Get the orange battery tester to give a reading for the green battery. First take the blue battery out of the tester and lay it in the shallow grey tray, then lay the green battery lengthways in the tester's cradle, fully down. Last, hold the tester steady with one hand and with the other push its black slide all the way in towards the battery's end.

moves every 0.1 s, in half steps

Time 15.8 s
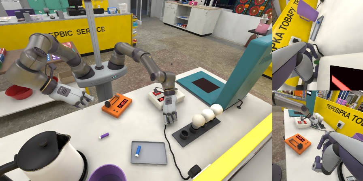C540 R441612358509594533597500474007t517531613i525571615m506536598r489531588 L556649362540588473536512593008t517470613i525427613m506464597r489470587

L500514500500502500500t500503500r500499502
hold
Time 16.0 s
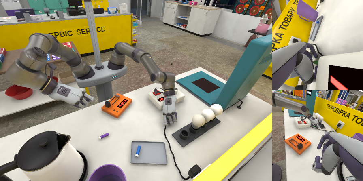C540 R441612358509594533597500474007t517531613i525571615m505536598r489531588 L556649361540587473537512592010t517471612i525425614m505464599r489469588

L500510500500500500500
Lt501503501
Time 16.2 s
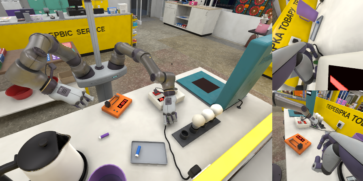C540 R441612358509594533597500474007t517531613i525571615m506536598r489531588 L556649361540587473536512592010t517471612i525425614m506463599r489469588

hold
Lt501499501i500502501
L501506501t501496500i500505500
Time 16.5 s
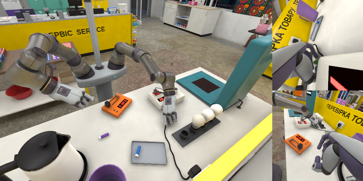C540 R441612358509594533597500474007t517531613i525571615m505536598r489531588 L556649361540587473536512592010t517471613i525426614m506463599r489469588

L501502501
L500500500t500496500i499505500
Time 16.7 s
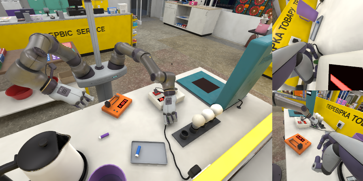C540 R441612358509594533597500474007t517531613i525571615m505536598r489531588 L556649362540588473536512592005t517468613i525430614m506463599r489469588

Li500505500
Lt500498500i500505500
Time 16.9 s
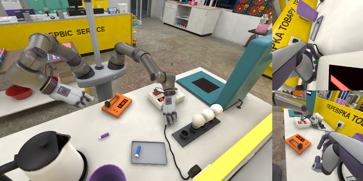C540 R441612358509594533597500474007t517531613i525571615m505536598r489531588 L556649362540588473536512592002t517467613i525433614m505463599r489469588

Lt500498500i499505500
Lt500497500i499505500
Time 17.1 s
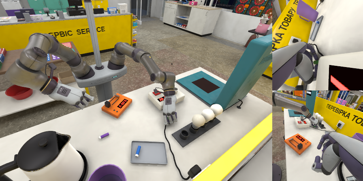C540 R441612358509594533597500474007t517531613i525571615m505536598r489531588 L556649361540588473536512592000t517466613i524436614m506463599r489469588

Lt500497500i499505500
Lt500500499i500500499m500500499r500500499
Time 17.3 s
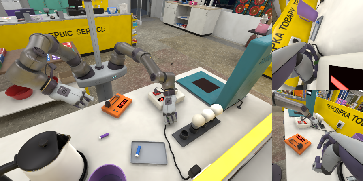C540 R441612358509594533597500474007t517531613i525571615m506536598r489531588 L556649361540588473536512592000t517465613i524437614m505463599r489469588

Lt501499498i500501498m500502495r500501495
hold
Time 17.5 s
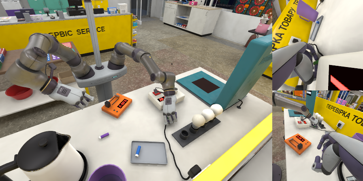C540 R441612358509594533597500474007t517531613i525571615m506536598r489531588 L556649362540588473536512592000t517465612i524437613m506464596r489470585

Lt501498500i500502500m500502495r500501495
Lt500499500m500502495r500501495
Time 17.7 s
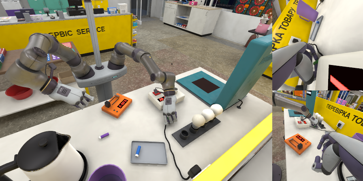C540 R441612358509594533597500474007t517531613i525571615m506536598r489531588 L556649362540588473536512592000t518464612i524437613m505466593r489470583

Lm500502495r500501495
Lm500501496
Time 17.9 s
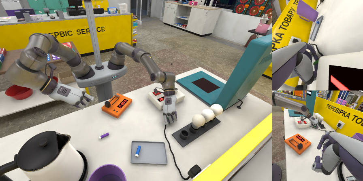C540 R441612358509594533597500474007t517531613i525571615m506536598r489531588 L556649362540588473536512592000t518464612i524437614m505467590r489471579

hold
hold
L500498500
